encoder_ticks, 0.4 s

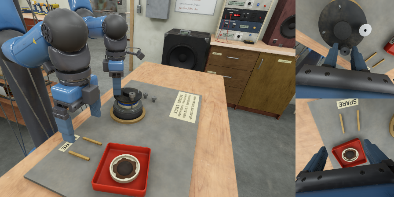R joints 25 10 103 0 -113 -16, 451 -386 1005, 0 0 -100, 15 99 0, 94. L joints -44 29 71 0 -100 -117, 457 -152 985, 0 0 -100, 32 -95 0, 34. Torso joints 825. Base. Camera 655 -673 1287, -12 84 -52, 98 18 7
2329,2164,3216,2049,763,1869,94,1544,2376,2861,2048,908,719,34,825,0,0,2048

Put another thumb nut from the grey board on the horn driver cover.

2328,2165,3216,2049,763,1869,94,1550,2375,2894,2049,875,745,34,825,0,0,2048
